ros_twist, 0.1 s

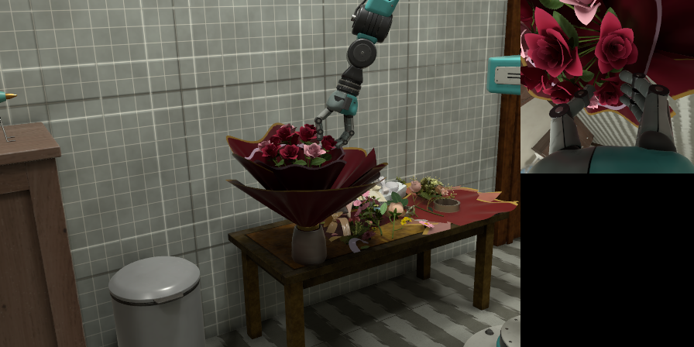R 343 499 350, 12 37 -92, -39 -84 -38, 34, tips 0 -24 122, 19 23 123, 0 25 123, -19 24 123. Camera -714 1235 604, 86 -43 -25, -46 -89 -6

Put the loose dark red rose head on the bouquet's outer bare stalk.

twist: {linear: {x: -0.001, y: 0.000, z: -0.012}, angular: {x: 0.00, y: 0.00, z: 0.00}}
gripper: {position: 0.019}
thumb: {thumb_x: 0.000, thumb_y: 0.000, thumb_z: 0.000}
index: {index_x: 0.000, index_y: 0.000, index_z: 0.000}
middle: {middle_x: 0.000, middle_y: 0.000, middle_z: 0.000}
ring: {ring_x: 0.000, ring_y: 0.000, ring_z: 0.000}
